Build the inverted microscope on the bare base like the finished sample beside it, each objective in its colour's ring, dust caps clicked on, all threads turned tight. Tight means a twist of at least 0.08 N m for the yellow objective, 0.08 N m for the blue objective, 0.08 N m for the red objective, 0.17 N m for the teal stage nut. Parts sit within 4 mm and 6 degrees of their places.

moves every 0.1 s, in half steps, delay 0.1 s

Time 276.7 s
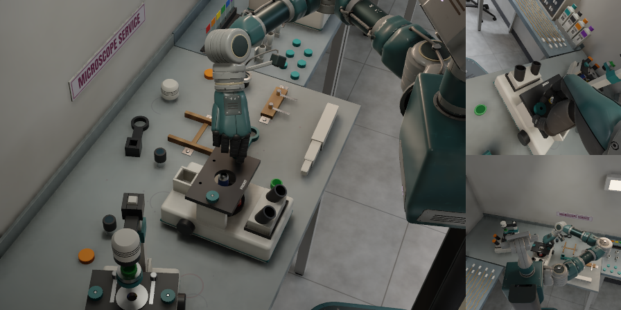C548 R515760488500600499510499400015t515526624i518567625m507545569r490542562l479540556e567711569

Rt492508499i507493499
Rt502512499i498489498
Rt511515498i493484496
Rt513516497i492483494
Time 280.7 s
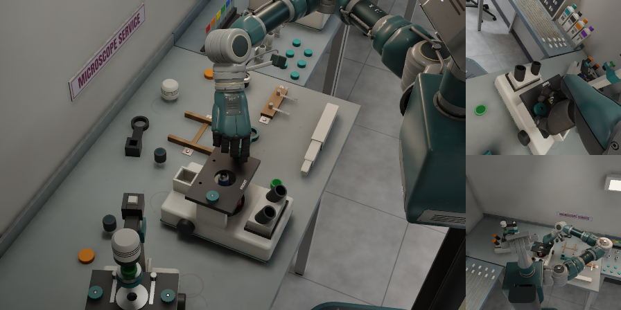C548 R515760488500600499510499400013t509527625i525566625m507545569r490542562l479540556e567711569

Rt504513499i497488498
Rt511517497i492484495
Rt515512498
hold
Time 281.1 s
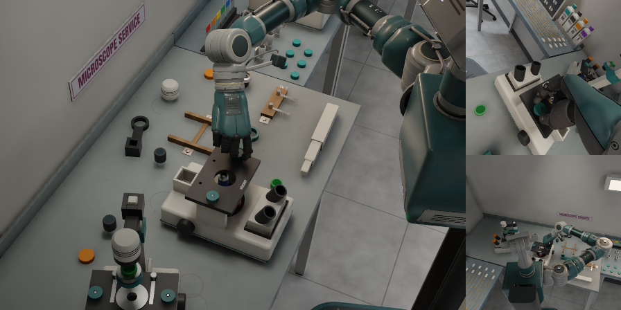C548 R515759488500600499510499400002t504535624i528558625m507545569r490542562l479540556e567711569

Rt515512497i494487494
Rt514513496i493486494
Rt514515495i493485493
Rt514516494i494484493
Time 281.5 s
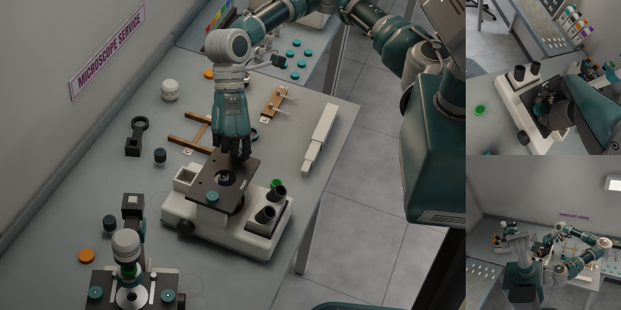C548 R515759488500600499510499400005t507533625i526560625m507545569r490542562l479540556e567711569

Rt513518493i495483493
Rt512519493
Rt510520493
Rt504501500i498500500
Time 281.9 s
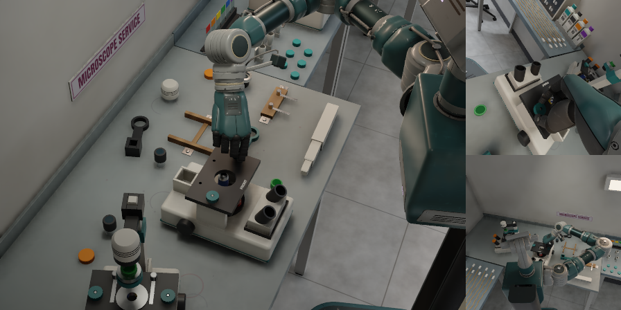C548 R515760488500600499510499400009t514529625i517563625m507545569r490542562l479540556e567711569

Rt502498500i498502500
Rt502496499i499504499
Rt499497499i500502499
Rt493499500i507501500
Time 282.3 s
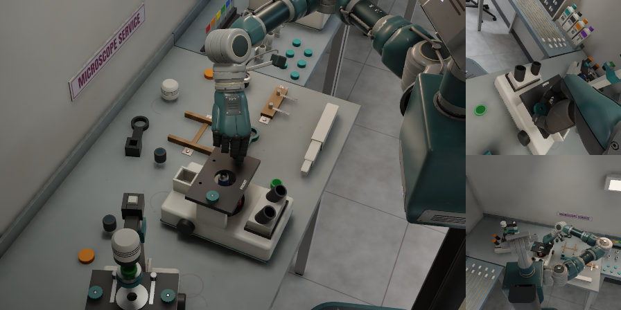C548 R515759488500600499510499400013t518527624i515566625m507545569r490542562l479540556e567711569

Rt487503500i512497500
Rt485506500i514494500
Rt491507500i509493500
Rt500510499i500490498
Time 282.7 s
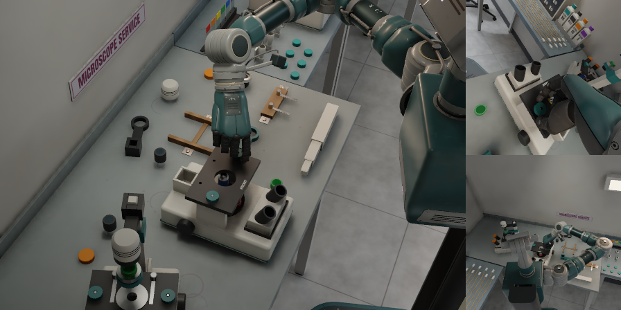C548 R515760488500600499510499400011t505528624i527564625m507545569r490542562l479540556e567711569

Rt509515498i493485496
Rt512517497i491483494
Rt515512498i493487495
Rt515512497
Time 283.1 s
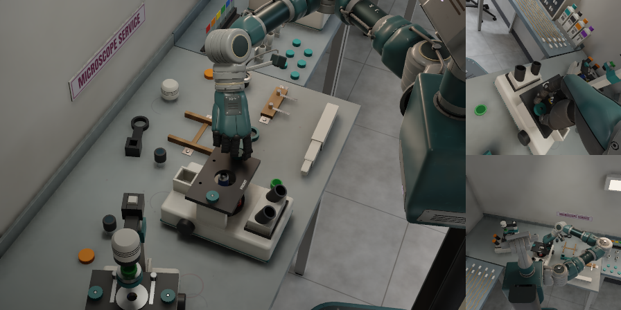C548 R516760488500600499510499400002t504534624i528558625m507545569r490542562l479540556e567711569

Rt515513496i494487494
Rt513515495i493486493
Rt512517494i493485493
Rt511518493
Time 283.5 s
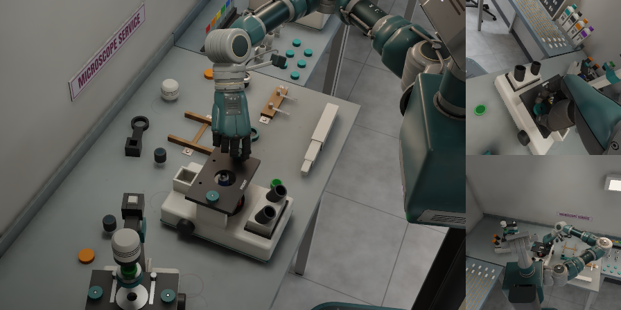C548 R515759488500600499510499400007t510531625i525560625m507545569r490542562l479540556e567711569

Rt509520493i496482493
R501500499t508521493
hold
Rt500499499i500501500
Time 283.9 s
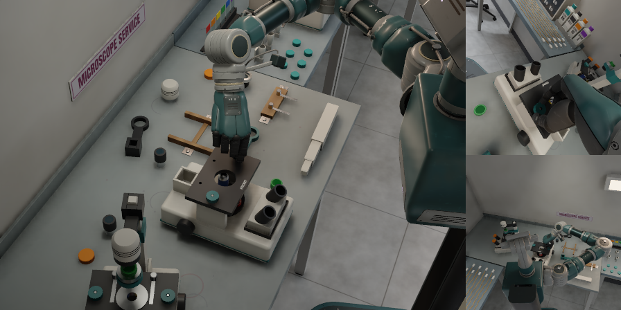C548 R515760488500600499510499400009t519530625i515562625m507545569r490542562l479540556e567711569

Rt499496499i500504500
Rt498496499i500504499
Rt494497500i504502500
Rt488500500i510500500
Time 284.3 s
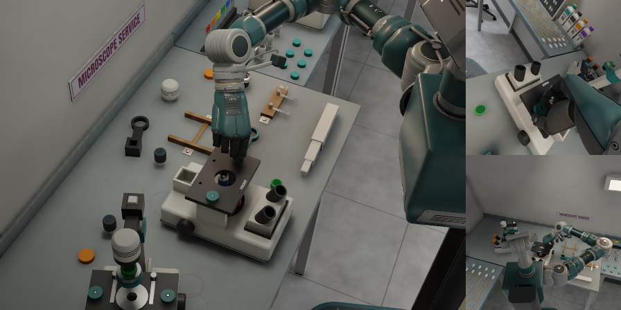C548 R515760488500600499510499400013t519527624i515566625m507545569r490542562l479540556e567711569

Rt485505500i514496500
Rt487507500i511494500
Rt496509500i503491499
Rt506513499i495487497
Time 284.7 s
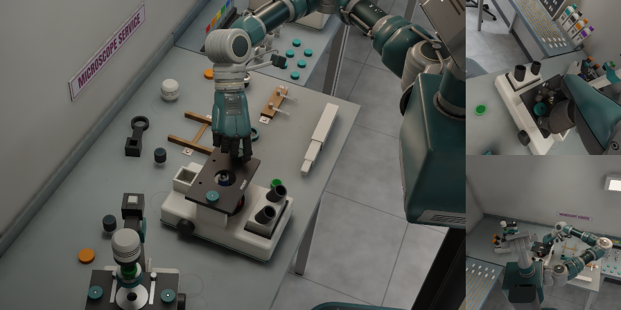C548 R515760488500600499510499400009t503530624i530563625m507545569r490542562l479540556e567711569

Rt513517497i492483494
Rt515511498i493487495
hold
Rt514512497
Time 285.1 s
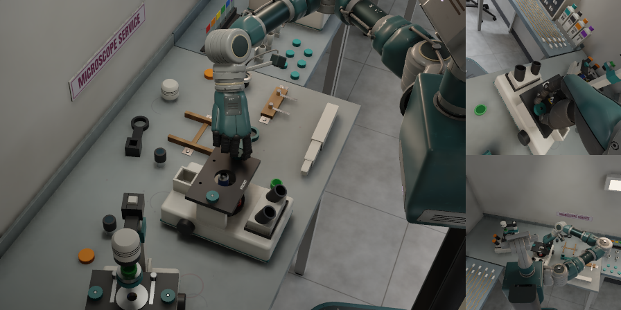C548 R515760488500600499510499400001t505535624i528558625m507545569r490542562l479540556e567711569

Rt513514496i494486494
Rt514515494i494485493
Rt513516494i494485493
Rt512518493i495483493
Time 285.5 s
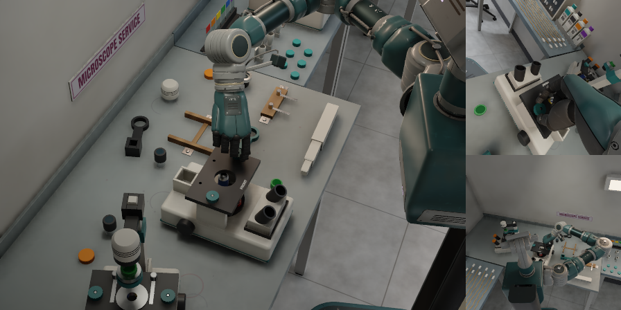C548 R515760488500600499510499400006t509532625i524561625m507545569r490542562l479540556e567711569

Rt511519493
hold
Rt503500500i499500500
Rt501497500i499503500
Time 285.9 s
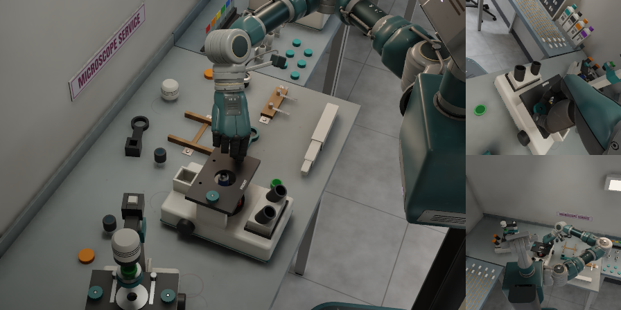C548 R515760488500600499510499400009t517530625i516563625m507545569r490542562l479540556e567711569

Rt501496500i499504500
Rt498497499i502503499
Rt491499499i508500499
Rt486503500i513497500
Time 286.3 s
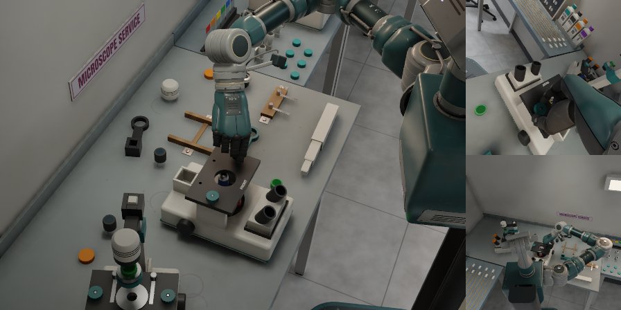C548 R515760488500600499510499400014t518526624i516567625m507545569r490542562l479540556e568711569

Rt486506500i513494500
Rt493508500i507493500
Rt502512499i498489498
Rt510516497i492484495
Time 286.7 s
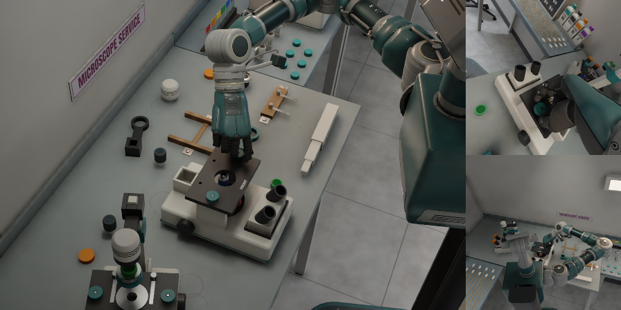C548 R515760488500600499510499400007t502531624i531561625m507545569r490542562l479540556e568711569

Rt512516497i491483494
Rt514511498i493486495
Rt514512497i494487494
Rt515513496i495486494
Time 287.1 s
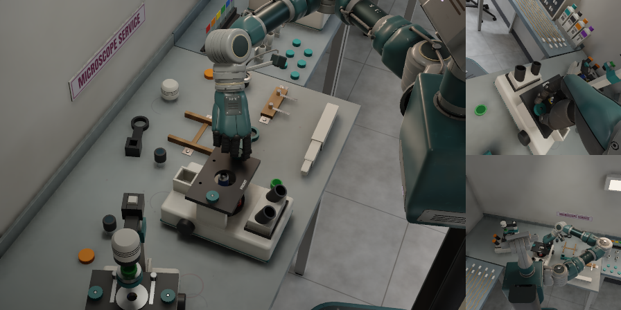C548 R516760488500600499510499400003t505534624i526559625m507545569r490542562l479540556e567711569

Rt514515495i494485493
Rt513516494
Rt513517494i495483493
R501500499t512519493
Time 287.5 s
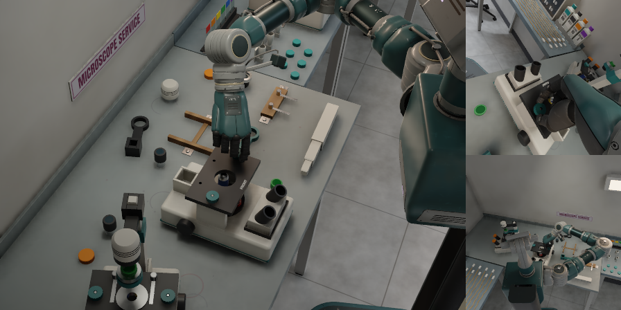C548 R515760488500600499510499400007t510531625i522562626m507545569r490542562l479540556e567711569

Ri498481493
Ri500481493
Rt503499499i498501499
Rt501496499i499504499
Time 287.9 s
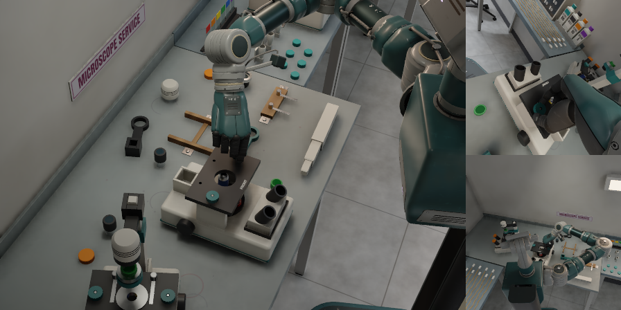C548 R515760488500600499510499400009t517530625i516563625m507545569r490542562l479540556e567711569

Rt499496499
Rt494498500i505501500
Rt487501500i511498500
Rt485505500i514495500
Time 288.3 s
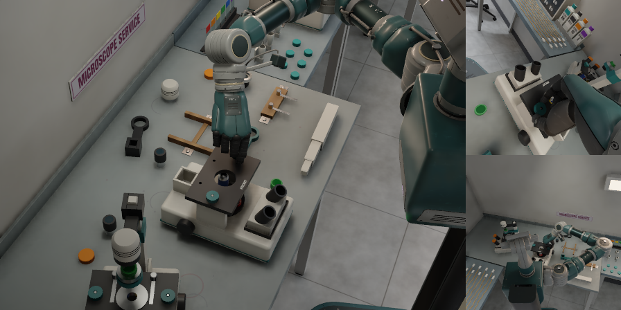C548 R515760488500600499510499400015t516526624i517567625m507545569r490542562l479540556e568711569

Rt489507500i510493500
Rt499510500i502491499
Rt508515498i494486496
Rt513517497i492483494
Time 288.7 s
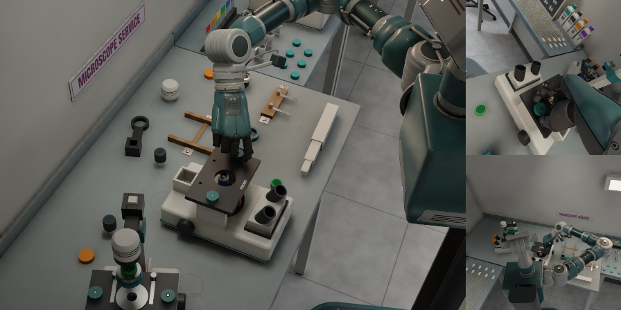C548 R515760488500600499510499400004t502533624i530560625m507545569r490542562l479540556e567711569

Rt515512498i493486495
hold
Rt514513496i493487494
Ri493486493
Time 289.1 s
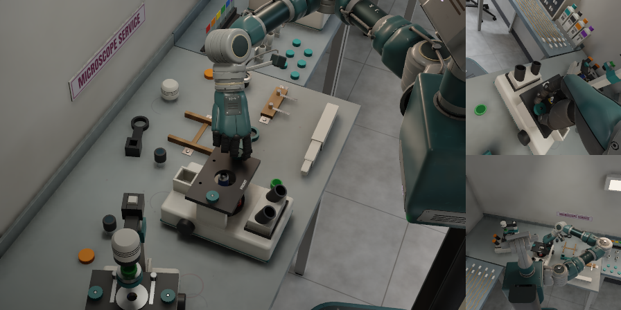C548 R515760488500600499510499400004t507533625i528558625m507545569r490542562l479540556e567711569

Rt513516494i493485493
Rt512518494
Rt511519493i495483493
Rt510520493i496482493
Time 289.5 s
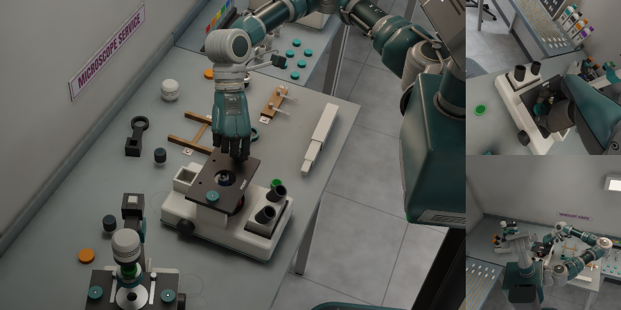C548 R515760488500600499510499400008t512530625i522561625m507545569r490542562l479540556e567711569

hold
Rt501500499i498501500
Rt499496499i499504500
Rt499496500i500504500
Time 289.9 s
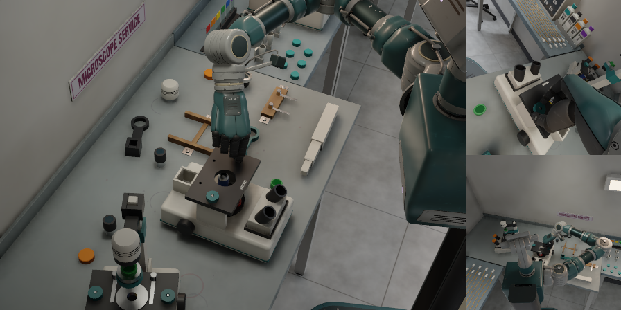C548 R515760488500600499510499400009t519530625i515563625m507545569r490542562l479540556e567711569

Rt496497500i503503500
Rt490500500i509500500
Rt485504500i513496500
Rt486506500i512494500
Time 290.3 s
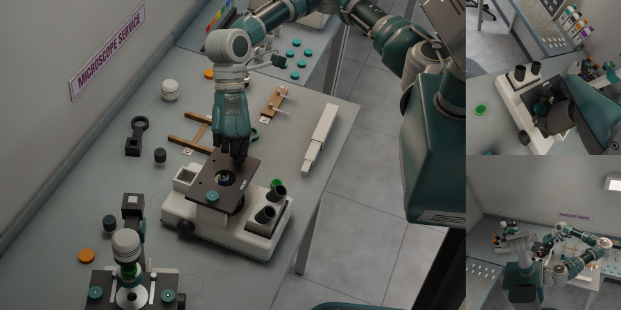C548 R515760488500600499510499400015t514526624i519567625m507545569r490542562l479540556e568711569

Rt494508500i505492499
Rt504512499i497488497
Rt512517497i493484494
Rt515512498i493486495
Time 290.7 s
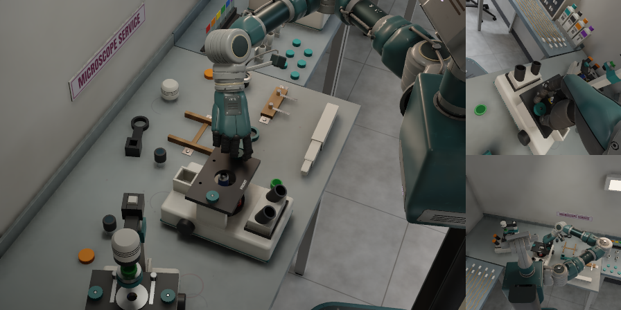C548 R515760488500600499510499400002t503535624i529558625m507545569r490542562l479540556e567711569

hold
Rt514511497i493487495
Rt513513496i493486494
Rt513515495i493485493
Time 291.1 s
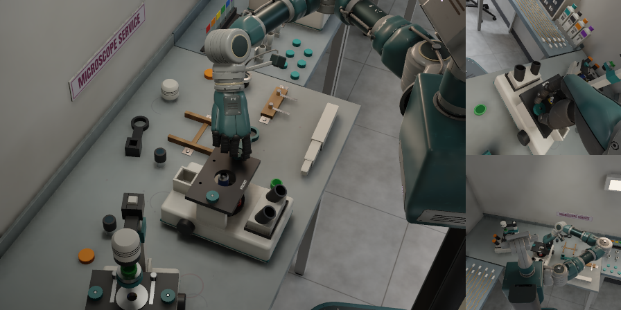C548 R515760488500600499510499400003t507534625i527559625m507545569r490542562l479540556e567711569

Rt513516494
Rt513518493i496484493
R501500499i497483493
hold
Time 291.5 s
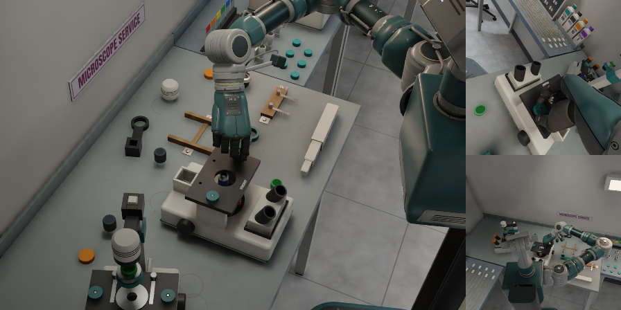C548 R515760488500600499510499400008t512531625i521562625m507545569r490542562l479540556e567711569

Rt504500500i496500500
Rt503498500i497502500
Rt503496499i498504499
Rt500497499i500503499
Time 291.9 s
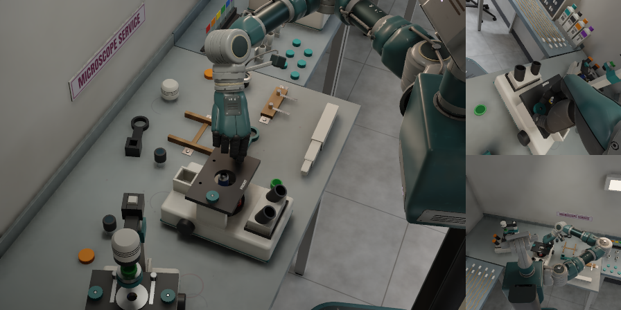C548 R515760488500600499510499400011t517528625i516565626m507545569r490542562l479540556e567711569

Rt493498500i506501500
Rt486502500i512498500
Rt485506500i514494500
Rt491508500i509493500
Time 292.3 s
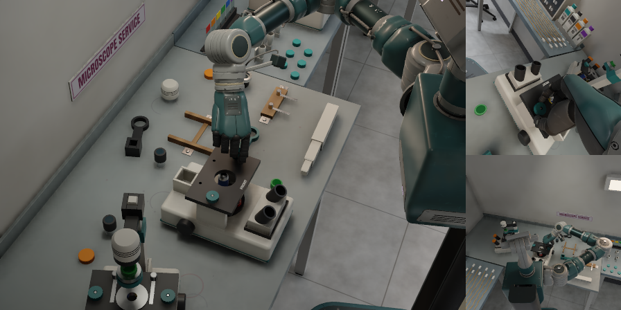C548 R515760488500600499510499400014t511526624i522566625m507545569r490542562l479540556e567711569

Rt501511499i500490498
Rt509515498i493485496
Rt512516497i491483494
Rt514511498i493487495
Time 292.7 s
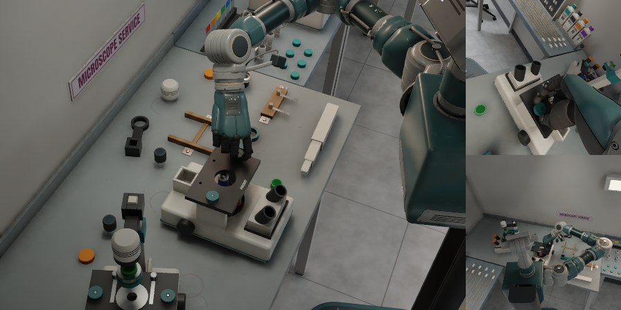C548 R515760488500600499510499400002t504535624i529558625m507545569r490542562l479540556e567711569

Rt514512497
Rt515513496i495487494
Rt514514495i494486493
Rt514516494i494485493
